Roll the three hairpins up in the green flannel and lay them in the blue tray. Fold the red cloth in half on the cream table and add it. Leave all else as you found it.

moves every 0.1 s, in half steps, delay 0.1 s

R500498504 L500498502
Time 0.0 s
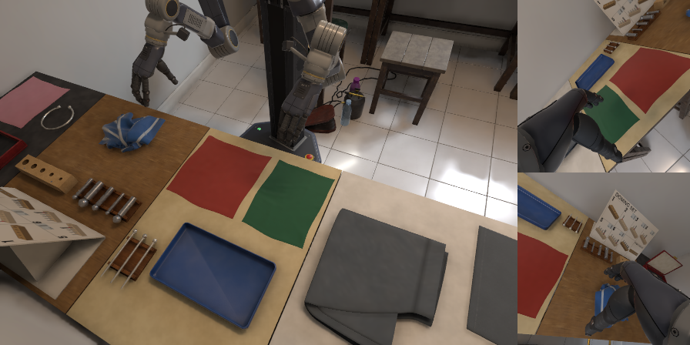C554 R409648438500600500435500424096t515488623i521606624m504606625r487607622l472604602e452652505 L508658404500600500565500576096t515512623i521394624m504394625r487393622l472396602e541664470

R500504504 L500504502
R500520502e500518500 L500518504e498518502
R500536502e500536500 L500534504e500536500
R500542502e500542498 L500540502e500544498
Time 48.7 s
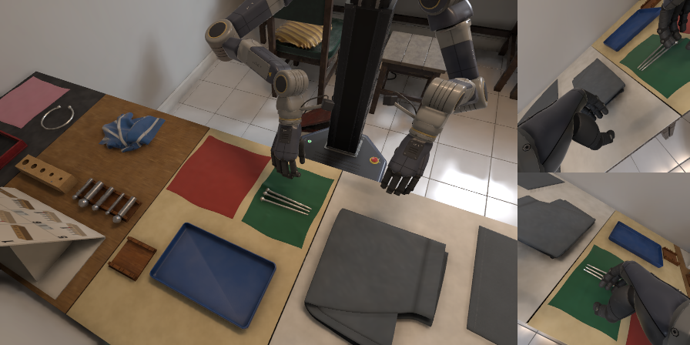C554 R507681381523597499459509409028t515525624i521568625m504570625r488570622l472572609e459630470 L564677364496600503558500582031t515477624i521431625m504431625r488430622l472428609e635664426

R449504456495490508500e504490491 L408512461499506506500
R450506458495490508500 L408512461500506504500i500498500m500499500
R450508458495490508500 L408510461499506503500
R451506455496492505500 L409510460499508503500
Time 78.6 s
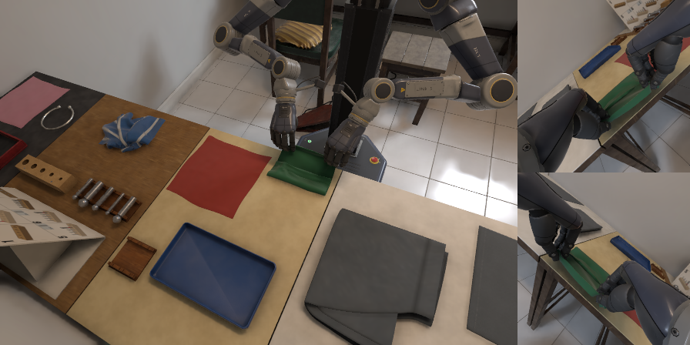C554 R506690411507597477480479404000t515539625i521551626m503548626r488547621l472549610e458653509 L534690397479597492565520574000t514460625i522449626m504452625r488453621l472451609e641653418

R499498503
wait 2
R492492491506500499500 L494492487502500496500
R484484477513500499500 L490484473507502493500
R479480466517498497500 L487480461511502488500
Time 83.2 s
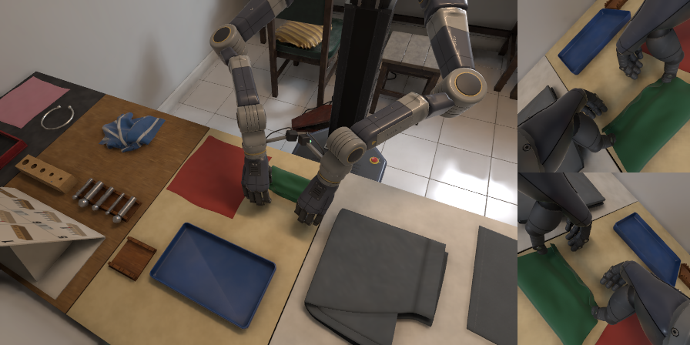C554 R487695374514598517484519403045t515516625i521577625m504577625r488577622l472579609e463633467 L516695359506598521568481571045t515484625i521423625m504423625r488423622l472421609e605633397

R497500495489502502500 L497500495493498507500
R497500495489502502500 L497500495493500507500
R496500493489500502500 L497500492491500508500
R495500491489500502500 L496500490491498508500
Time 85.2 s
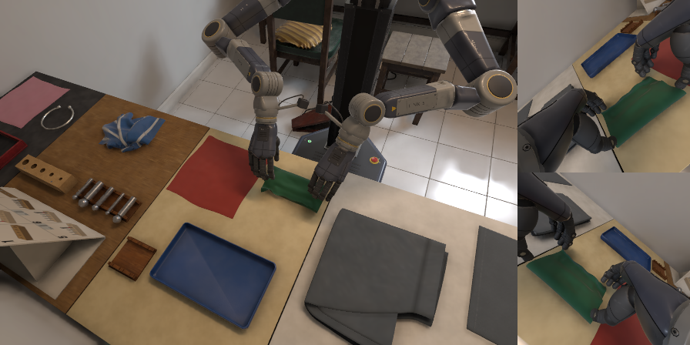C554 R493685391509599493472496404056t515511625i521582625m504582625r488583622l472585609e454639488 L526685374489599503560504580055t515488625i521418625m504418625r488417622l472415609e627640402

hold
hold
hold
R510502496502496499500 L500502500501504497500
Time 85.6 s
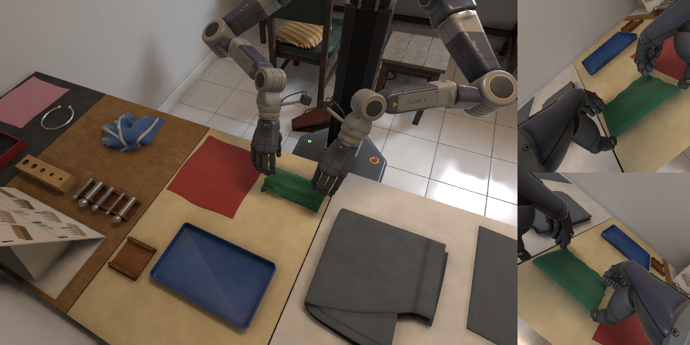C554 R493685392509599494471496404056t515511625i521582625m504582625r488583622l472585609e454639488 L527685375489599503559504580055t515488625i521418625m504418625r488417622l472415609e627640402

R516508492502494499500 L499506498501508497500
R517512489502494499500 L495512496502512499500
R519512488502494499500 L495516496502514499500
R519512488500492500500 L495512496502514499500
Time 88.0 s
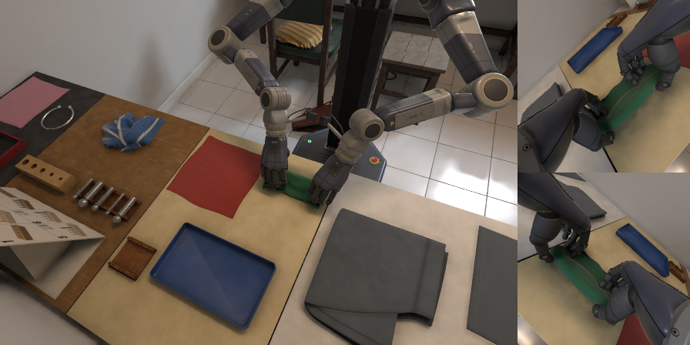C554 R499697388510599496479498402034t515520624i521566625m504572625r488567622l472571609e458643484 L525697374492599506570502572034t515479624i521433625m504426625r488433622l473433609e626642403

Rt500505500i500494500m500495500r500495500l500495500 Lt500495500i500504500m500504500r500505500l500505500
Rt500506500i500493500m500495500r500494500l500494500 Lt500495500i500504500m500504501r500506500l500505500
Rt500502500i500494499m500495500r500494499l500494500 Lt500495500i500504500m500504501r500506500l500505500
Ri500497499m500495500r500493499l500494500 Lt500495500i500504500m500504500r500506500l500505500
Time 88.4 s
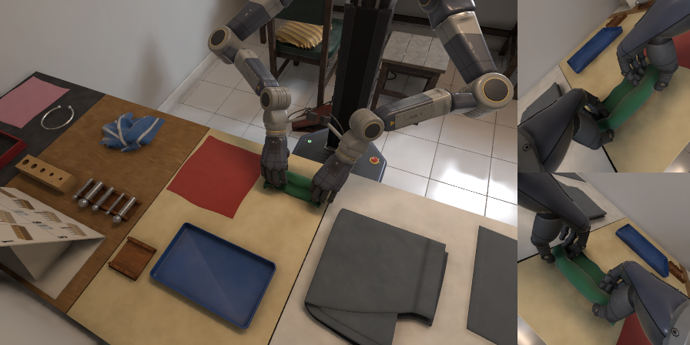C554 R499697388510599496479498402030t516520625i521564627m504566625r488562623l472564610e458643484 L525697374492599506570502572025t515474624i521438625m504430625r488440622l472439609e626642403

Rm500495500r500493499l500494500 Lt500495500i500505500m500505500r500506500l500506500
Rm500495500r500493499l501494500 Lt500495500i500505500m500505500r500506500l500506500
Rm500495500r500499499l501494500 Lt500495500i500505500m500505500r500506500l500506500
R499504506498502501500t499505499m500495500l500494500 L504504502500498500500t500494500i500506500m500505500r500506500l501505500
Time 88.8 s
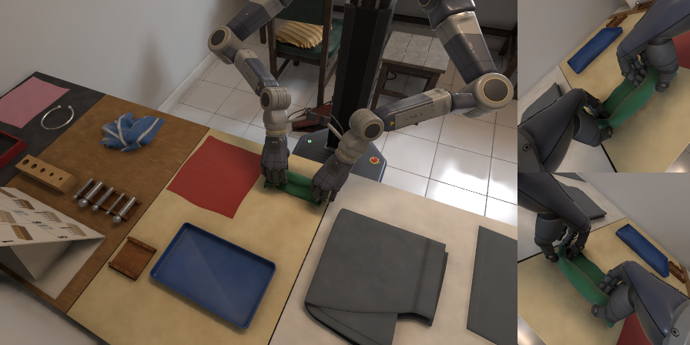C554 R499697388510599496479498402029t516518625i521563626m504561626r487558623l472556610e458642484 L525697374491599506570502572015t515469625i521443626m504435625r487448622l472447610e626642403

Rm500494499l500494500 L504504502498498501500t500494500i500506500m500505500
R499506506498500501500t500510499i500496499m500498499r500499499l500501500 L504504502498500501500t500493499i500508498m500505500
Rt500519497i499492498m500496498r500498499l500505499 Lt500496499i500508498m500505500
Rt501527494i499488496m500494497 Lt501498499i499504499m500505500
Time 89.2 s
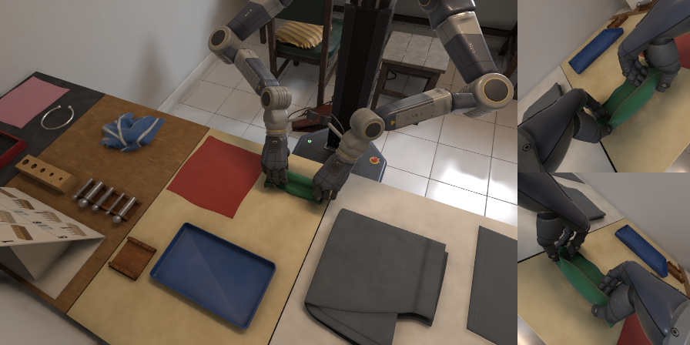C554 R499697388510599494479496402028t516519625i521563626m504560626r487559622l472552610e458643485 L525697374490599505569503572006t514465625i522447626m504440625r487453622l473451610e627643404

R499504503t501528493i499486496m500492497 L501504502m500505500
R498496501t500527493 L501498502m500505500
R499488503t500521494l500499500 L503490501i500502499m500505500
R498486504t499512497i500493498m500495499l501497500 L503484501m500506499
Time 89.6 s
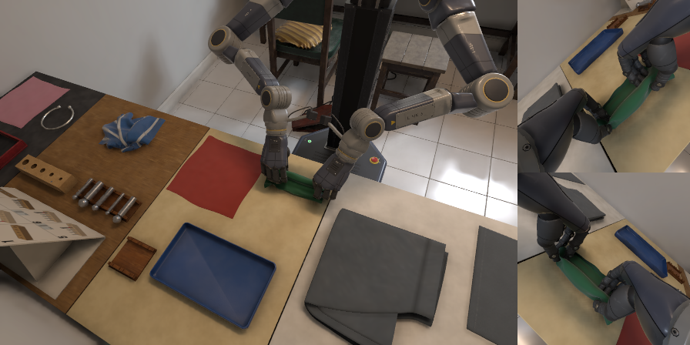C554 R499695388510599494479496402007t517534623i520554624m504557625r487558621l472556609e458643484 L525697374491599505569503572003t515465624i521449626m504446626r487453622l473451609e627642404

R498482501t500504499 L501480502m500506499
R499476503t500505499i500497499m500496499l500497500 L501478502t500497499m500501499
R502474503t500502500i500497500m500497500 L501478502t501489497i499506498m500502498
R501474502l500498500 L501478502t502481494i499510496m500504497
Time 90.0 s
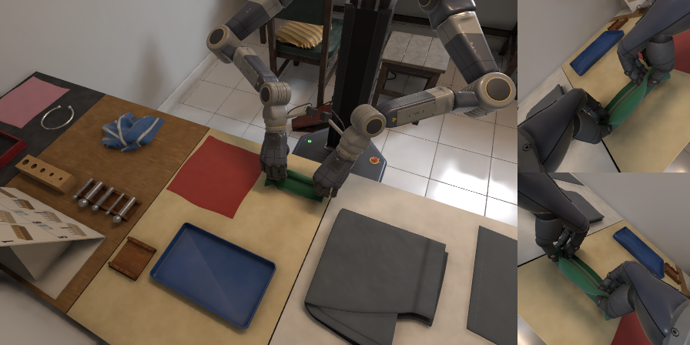C554 R499692388510599494479497402001t516537622i521553624m504553624r487557621l472553609e457641484 L525693374491599505569503572001t515465624i521449626m504449625r487453622l473451609e627641403

R501476502t500504499i500496499m500497499l500498500 L501480502t502477492i499513495m500506497
R499478503t500505499i500496499l500498500 L501480502
R499478503t500507498i500494498m500497499e494484494 L501482502t502478491
Rt500509497i500493498m501497499 L501490502i497514494m501507497
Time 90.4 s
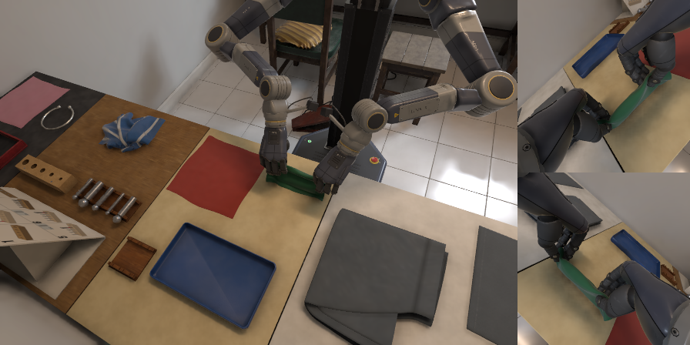C554 R499687388510599494479497402000t516537623i521553625m504551624r487557621l472550609e456639484 L525688374491599505569503572000t515462624i523449626m504449625r487453622l473451609e627639402

Rt501512496i499492497m501496499l501499500 L501496502
R501498502t501514495i499491496m501496498r500499500 Lt502478491
Rt501516494i499490496m500495498l500499500
Rt501517494i499489496m500495498
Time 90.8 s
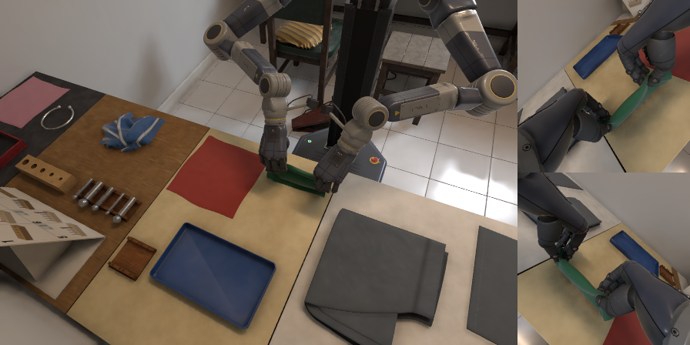C554 R499686388510599494479497402000t516537623i521552625m505550625r487557621l473549609e456638483 L525688374491599505569503572000t515462624i523449626m504449625r487453622l473451609e627639402

R501496502r500499500 L501496502
R500484500t501518493i499488495m500494497 L501486502e499488494
R499472503i499487495r500499500 L501472502e498480489
R499462503r500499500 L501462502
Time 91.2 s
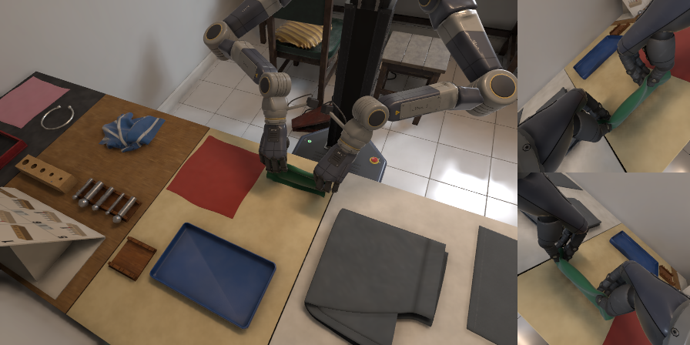C554 R499684388510599494479496402000t516538623i522552625m504549625r487556621l472549609e455637483 L526686374491599505569503572000t515462624i523449626m504449625r487453622l473451609e627637401

R501458502t501518493m501494498 L499458503
R501462502t501519493r500499500 L501462502
R501470502i498487495 L501470502
R501482502m501494497r500499500
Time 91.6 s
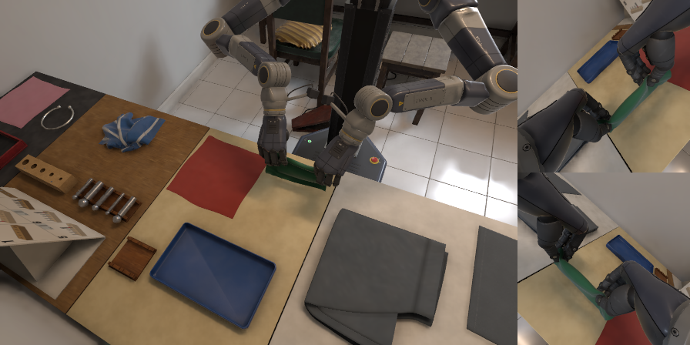C554 R499676388510599494479497402000t516538624i522552626m504549625r487555621l472549609e454634482 L525678374491599505569503572000t515462624i523449626m504449625r487453622l473451609e627634399

Ri498486495r500499500 L501494502
Rt501520492m501493497
Rr500499500
Rt501522492i496487495m500492497
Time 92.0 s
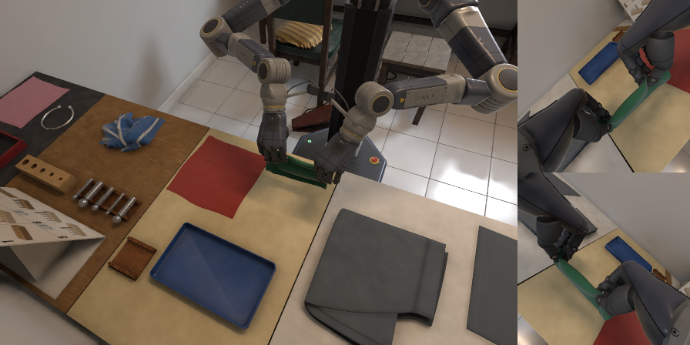C554 R499675388510599494479497402000t516537624i524550626m505548626r487554621l472549609e454633482 L525676374491599505569503572000t515462624i523449626m504449625r487453622l473451609e627633399

Rr500499500 B503497500
Ri497486494r500499500 B511491500
B522483500
Rt502523491r500499500 B531476499
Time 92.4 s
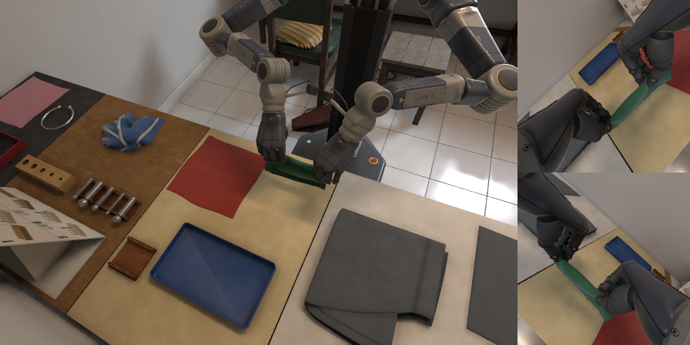C554 R496674387509599494479496402000t516538624i526549625m503547626r487552621l472549609e449633479 L523676373490599505569503572000t515462624i523449626m504449625r488453622l473451609e622633397

Ri493488495 L490504499 B538470499
Rr500499500 B544465499
Rr500499500 B548462499
R500496504500500500500 B549461499
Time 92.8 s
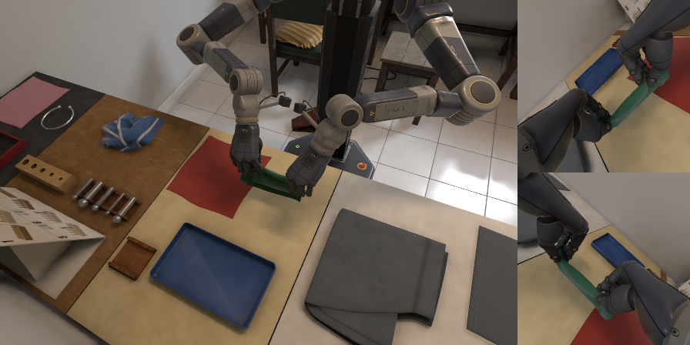C554 R475675377510599494479497402000t515539624i525549625m503547626r487551621l472549609e427633469 L501677363491599505570503572000t515462624i523449626m504449625r488453622l473451609e599633386

Rr500499500 B547462500
B544464500
Rr500499500 B540468499
R505496504r500499500 B533474499
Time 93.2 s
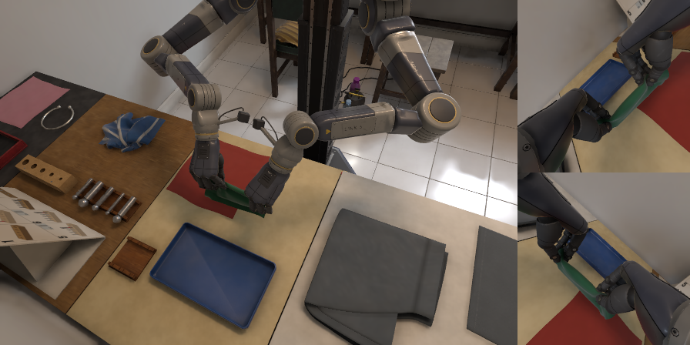C554 R450675366510599495478497402000t515539624i525550626m503547626r487550621l472549609e403633459 L476677352491599505570503572000t515462624i523449626m504449625r488453622l473451609e576633376

Rr500499499 B524481499
Rr501498499 B515488500
hold
Rr500500501
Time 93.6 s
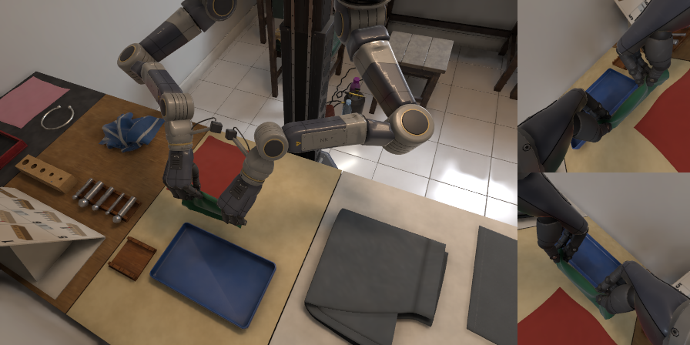C554 R439675361510599495478497402000t515539624i525550626m503547626r488549620l472549609e395633455 L465677347491599505570503572000t515462624i523449626m504449625r488453622l473451609e568633371

Rr500501500
Rr499500500
hold
hold
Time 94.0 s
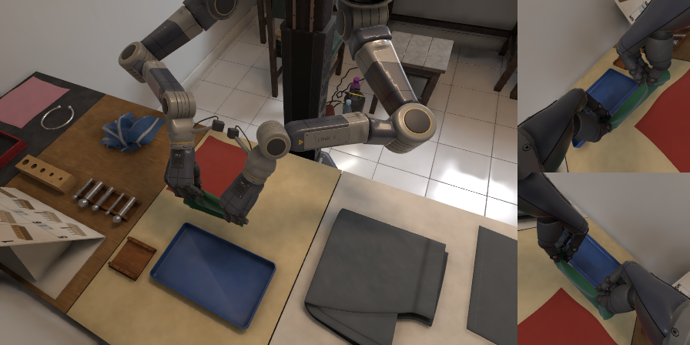C554 R440675362510599495478497402000t515539624i525550626m503547626r488549620l472549609e395633455 L466676347491599505570503572000t515462624i523449626m504449625r488453622l473451609e568633372

Rr501499500
hold
hold
hold
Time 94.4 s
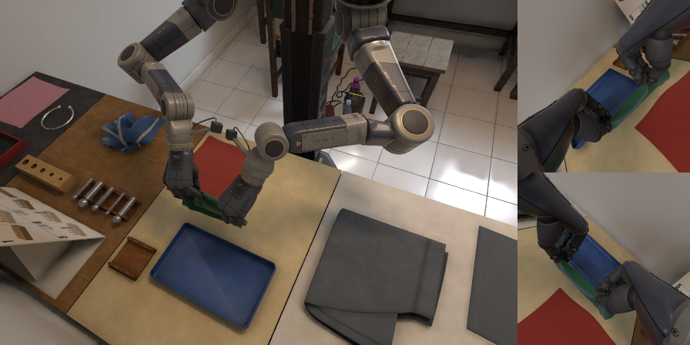C554 R440675361510599495478497402000t515539624i525550626m503547626r488548620l472549609e395633455 L466676347491599505570503572000t515462624i523449626m504449625r488453622l473451609e568633372

hold
R507500493 L507502493
R517502482 L518504484
R530506469502498499500 L531506471502498499500
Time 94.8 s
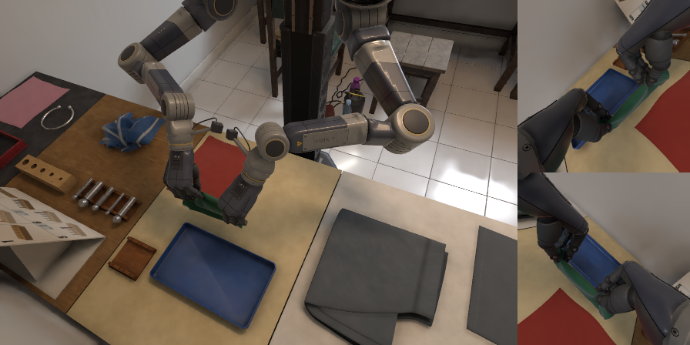C554 R441675360510599495478497402000t515539624i525550626m503547626r488548620l472549609e396633452 L467677346491599505570503572000t515462624i523449626m504449625r488453622l473451609e569634372

R538508459504498500500 L539506461503498498500
R541508456503498501500 L542508457
R538508459502498499500e533490451 L540508458501500497500e521494503
R530506469 L532506468501498497500e515492502
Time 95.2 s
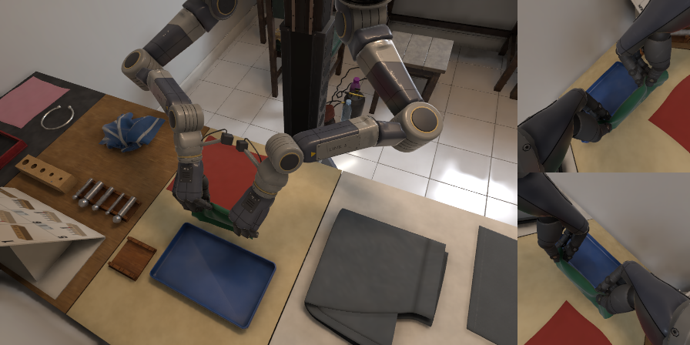C554 R449677351510599497480500402000t515539624i525550626m503547626r488548620l472549609e403632442 L475679337492599507569501572000t515462624i523449626m504449625r488453622l473451609e574633373

R521502480500498500500 L522504479e508496502
R509500492 L512502493
R502498499
Ri495486494 L501498502500500500500
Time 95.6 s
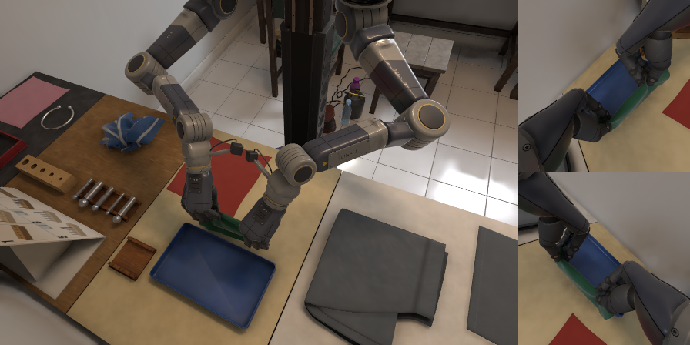C554 R453678347511599498481500402000t515539624i525550626m503547626r488548620l472549609e406631438 L479680333493599507569500573000t515462624i523449626m504449625r488453622l473451609e576633374

hold
hold
Ri493488495 L499498503
R498500501 L498500501
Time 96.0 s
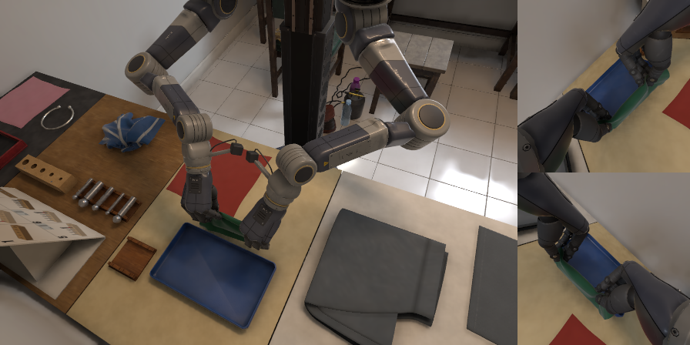C554 R453678346511599498481500402000t516539624i527548625m503547626r488548620l472549609e406631438 L479680333493599507569500573000t515462624i523449626m504449625r488453622l473451609e576633374

R492504491 L494504490
R487510480 L489510479
R484514470 L484514470
R482516467498502501500 L482516467
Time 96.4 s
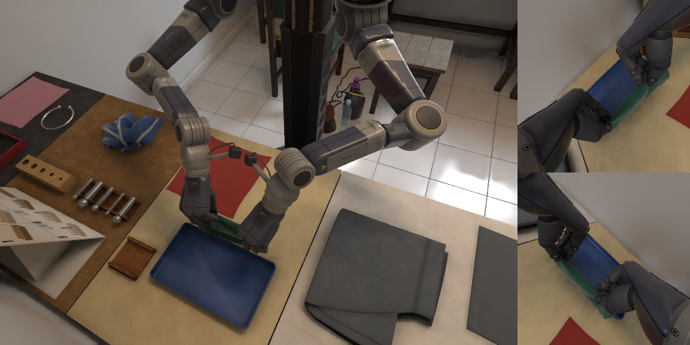C554 R451680343511599498481500402000t516539624i527549625m503547626r488548620l472549609e408632437 L477682329493599507569500573000t515462624i523449626m504449625r488453622l473451609e572633373

R480514465 L483516466497500502500
R480514465494500501500 L483514466495500503500
R482516467491500501500 L483514466494500506500e475502494
R481518470489502502500 L482514467493498507500
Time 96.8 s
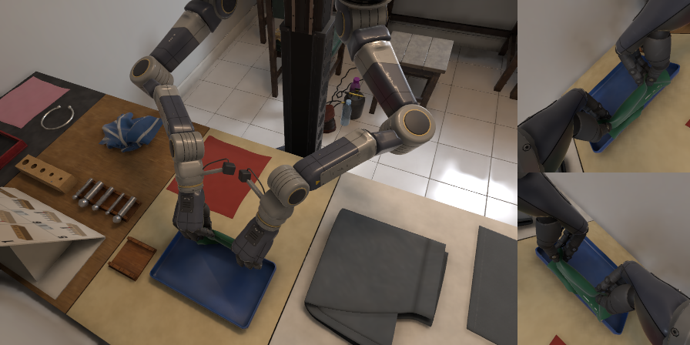C554 R446684335510599495480497402000t516539624i527548625m503547626r488548620l472549609e411633434 L473686321491599506569502573000t515462624i523449626m504449625r488453622l473451609e566634372

R483518468488502503500 L483516466491498508500
R483518468488502503500e514504491 L483516468489500509500
R483516468487502501500e514502492 L483512468489498509500
R480512468485502502500 L482508467489498509500
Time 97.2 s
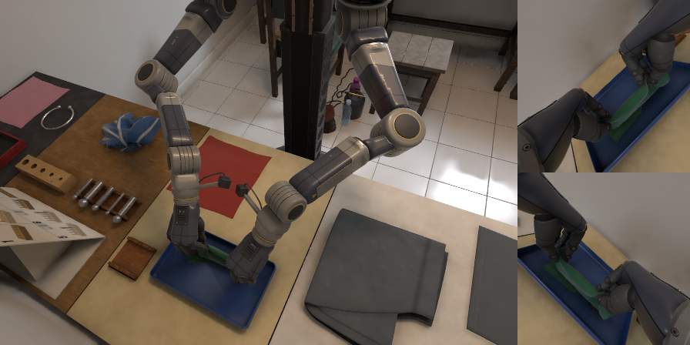C554 R442689327508599487479489403000t516539624i527548625m503547626r488548620l472549609e414634432 L469690313485599499568511573000t515462624i523449626m504449625r488453622l473451609e562637372

R480510468486500504500 L483508466489498509500
R484510470488500503500 L484508470491498508500
R486508474489502502500 L486506474493498507500
R488506477491502501500 L488506477494500506500
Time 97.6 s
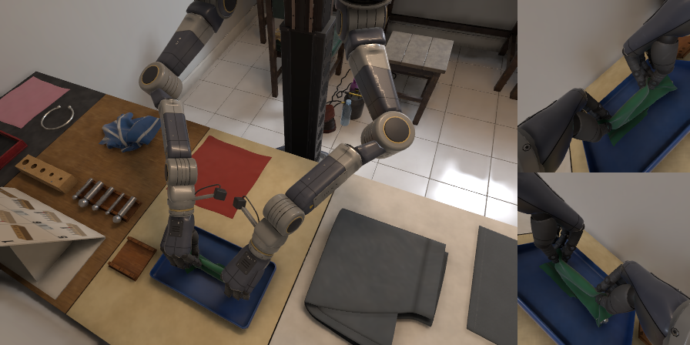C554 R438691319506597478479479404000t516539624i527548625m503547626r488548620l472549609e418635430 L465692305479597492566520573000t515462624i523449626m504449625r487453622l473451609e557638372

R487506480493500500500 L489506479493500504500
R488508481494500501500 L489504479493498504500
R488508481494502501500 L488504481496500505500
R492506484 L490504485498500504500
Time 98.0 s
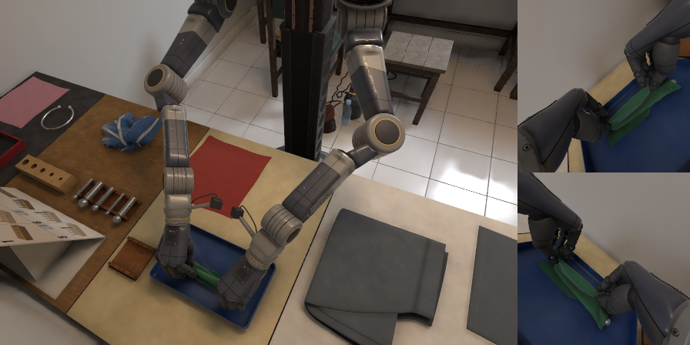C554 R435693313505596473479475406000t516539624i527548625m503547626r488548620l472549609e422636427 L462693299475596488565525572000t515462624i523449626m504449626r488453622l473451609e552639372

R495502492496500500500 L495502492
hold
L500496504497500499500
hold
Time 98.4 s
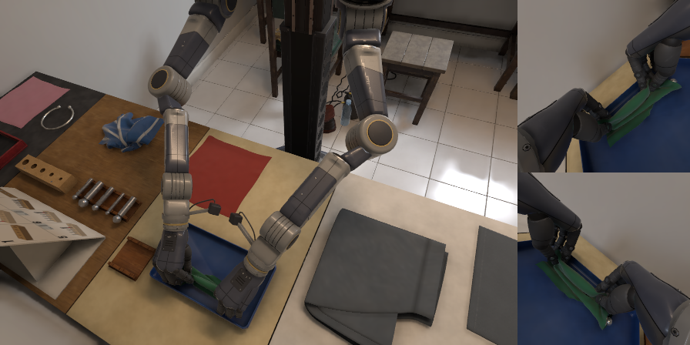C554 R434694311505595471478472406000t516539624i527548625m503547626r488548620l472549609e423636427 L461694297474596488564527572000t515462624i523449626m504449626r488453622l473451609e550639372

hold
hold
hold
L499498506
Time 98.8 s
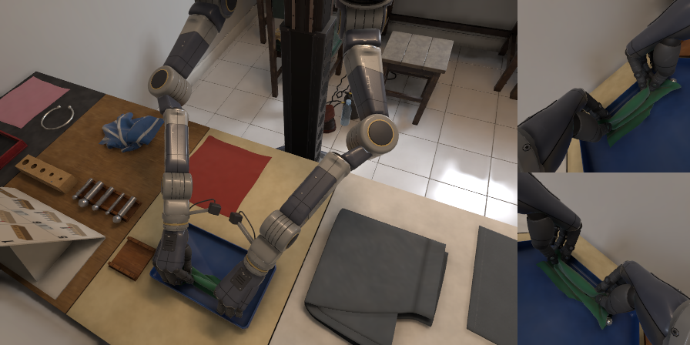C554 R434694311505595471478472406000t516539624i527548625m503547626r488548620l472549609e423636427 L461694297474596487564527572000t515462624i523449626m504449626r488453622l473451609e551639372

hold
hold
hold
R500498504t501518493i493491496m501497497r499503501l500503501 L500496504t502482493i497510496m500504498r500498500l499498500
R501496506t500504497i494502499m501508499r499510501l499510501 L500494504t501495497i498498499m500494499r499488501l498489501
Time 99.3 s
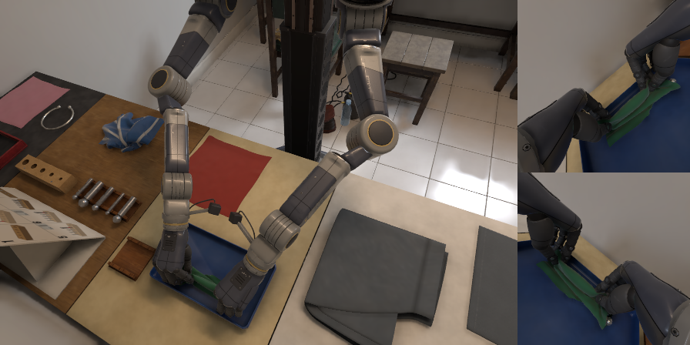C554 R434694311505596471478472406000t515539624i525549625m503547626r488548621l472549609e423636427 L461694298474596487564527572000t515462624i523449626m504449626r488453622l473450609e551639372

R501494506t500490500i496515501m500517500r499519502l499516501 L500494504t500509500i499489500m500484500r499480500l499483501
Rt501486501i499515500m500520501r500515500l500517500 L500494504t500514501i499483500m500483500r500485500l500482500
R500494504t501484501i499519499m500515500r500510500l501510499 L503494505t500515501i499483499m500488500r501491499l501489499
Rt500487500i499511499m501507499r500505500l501507499 L503494505t500507500i499491499r501494499l501494499
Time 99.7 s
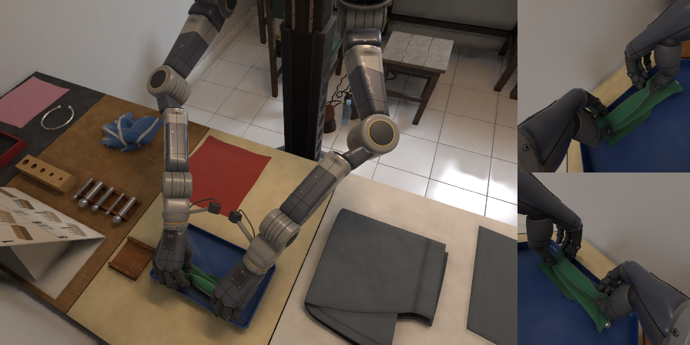C554 R434693311505595471478472406023t515529624i521565626m504568626r487566622l472568610e422636427 L461693298474596487564527572026t515474625i521433625m504432625r487434622l472431610e551639372

R500492504503500501500t500490500i500504500 L500490504i500498500
R503484505t500492500r500502500 L500484504502500499500r500498500e500486493
R503472505502500499500t500498500m500499500 L500472504503500498500
R501464506502500499500t500504501 L501466506503500498500
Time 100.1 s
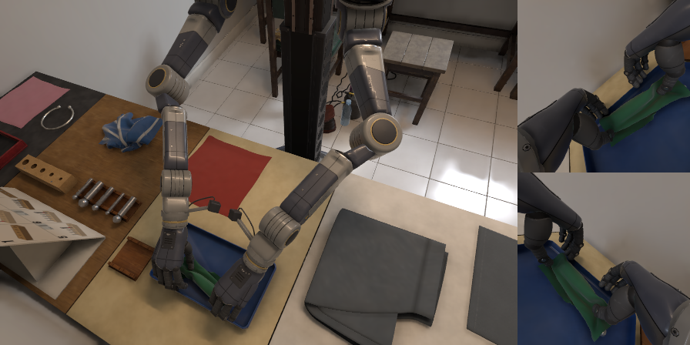C554 R435690312505596472478474406036t515519624i521569626m504570625r487570622l472571609e421634427 L461690298475596488565526572030t515476624i521431625m504430625r488430621l472428609e552637371

R501464506503500501500 L500464507
R501470506504500500500t499504500e496480493 L500468504502500499500
R502480503e499484494 L500480504
hold
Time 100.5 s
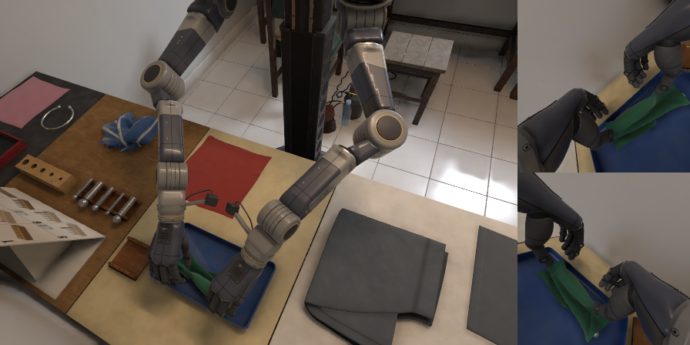C554 R435684312505597475478476405030t515524624i521569626m504569625r487570622l472571609e419631427 L461684299476596489565524572030t515476624i521431625m504430625r488430622l472428609e554634370

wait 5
R500498504
hold
hold
hold
R495498510496496500500t500492500i500508500m500508500r500507500l500508500
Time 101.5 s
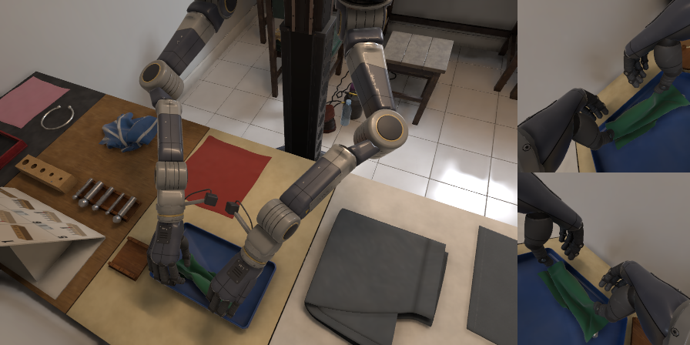C554 R435684312505597475478476405030t515524624i521569626m504569625r487570622l472571609e419631427 L461684299476597489565524572030t515476624i521431625m504430625r488430622l472428609e554634370

R488500519491492501500
R480502529487488501500
R476502534484486501500r500502500
R476500536482486502500
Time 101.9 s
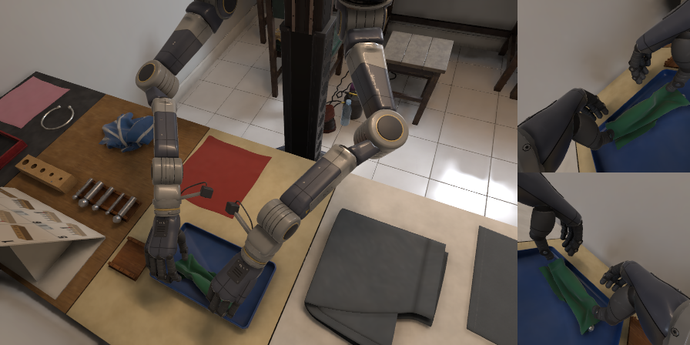C554 R431684317507594466486468406045t515517624i521577626m504577625r487577622l472579609e412636435 L461684299476597490565524572030t515476624i521431625m504430625r488430622l472428609e554634370

R479502534482486502500
R480504532484486501500
R482506528486488500500 L501498502
R490514518491492501500
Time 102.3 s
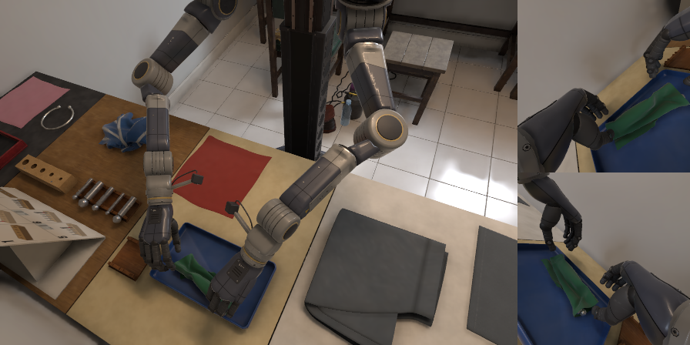C554 R426685323510589456496456410046t515516624i521577626m504577625r487577622l472579609e405640445 L461684299476597489565524572030t515476624i521431625m504430625r488430622l472428609e554634370

R498524508
R502528503500498500500
R506526501e506492487
R508516497e509494485
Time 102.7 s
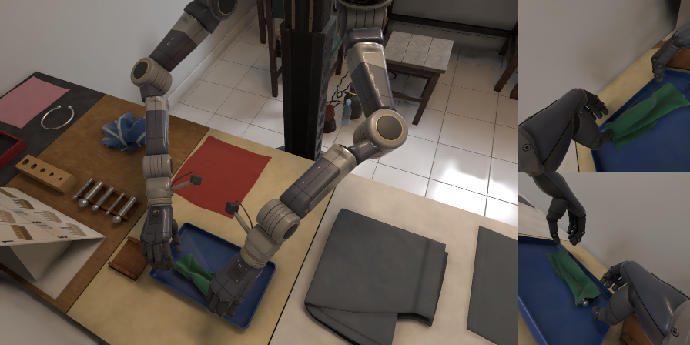C554 R426691323511589455498455411046t515516624i521577626m504577625r487577622l472579609e405639445 L461684299476597489565524572030t515476624i521431625m504430625r488430622l472428609e554634370

R511508495e512498485
R515502493e512498485
R514498491e512498485
R515496490e512498485
